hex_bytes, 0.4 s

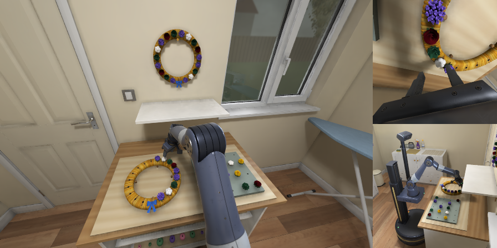R -118 572 612, -30 93 23, -63 -1 -78, 54. Base. Head -10 30. Camera 691, 0 50 87, 100 0 0

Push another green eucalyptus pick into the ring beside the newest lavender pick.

BBF56A67578F7786EF818800800800800800
